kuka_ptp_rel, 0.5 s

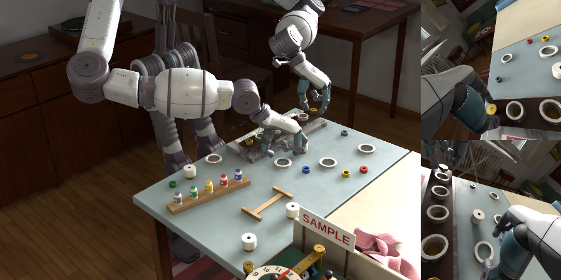R joints 55 47 -67 99 58 -45 -1, 645 -127 818, 1 0 -100, 65 76 1, 35, tips 23 20 140, 23 96 141, 9 54 93. L joints 43 42 -62 120 10 -94 86, 554 145 847, 0 0 -100, -92 -39 0, 17, tips 21 -32 154, 23 -85 155, 8 -54 93. Torso joints 549. Base. Camera 1504 -1176 1673, -65 57 -51, 68 73 -6

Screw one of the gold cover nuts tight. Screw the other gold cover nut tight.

R: PTP_REL {A1 -0.03, A2 0.03, A3 0.02, A4 0.07, A5 -0.05, A6 -0.02, A7 0.05}
R: GRIP(35.6)
L: PTP_REL {A1 0.03, A2 0.02, A3 0.06, A4 0.12, A5 0.06, A6 -0.11, A7 -0.03}
L: GRIP(8.7)
L: SET_thumb({thumb_x 0.0, thumb_y -3.8, thumb_z 0.1})
L: SET_index({index_x 1.5, index_y 9.8, index_z 0.0})
